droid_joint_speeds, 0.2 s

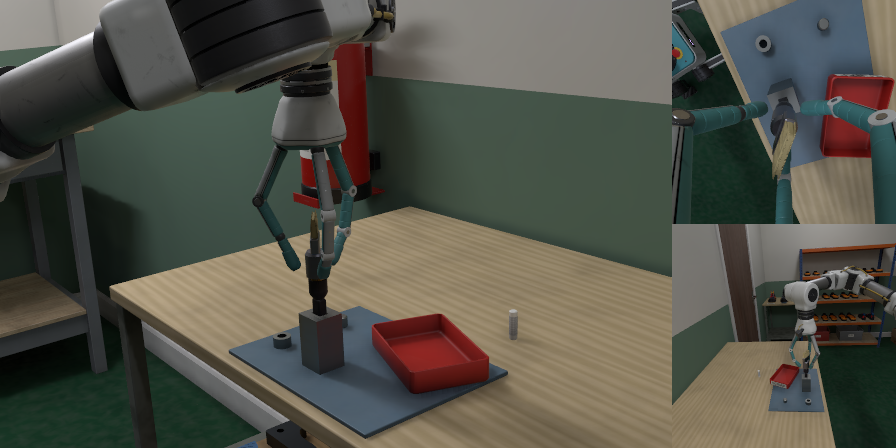R joints -35 116 44 108 -71 85 -87, 462 -316 142, 0 1 -100, 51 -86 -1, 39, tips 0 -26 199, 23 13 199, -23 13 200. Torso joints 282. Base. Camera -216 -1017 476, 68 67 -28, 69 -72 -5

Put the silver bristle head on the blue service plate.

[0.06, 0.06, -0.12, 0.00, 0.03, -0.05, 1.95, 0.77, 0.000, 0.000, 0.000, 0.000, 0.000, 0.000, 0.000, 0.000, 0.000, 0.002, 0.000, 0.000, 0.00]
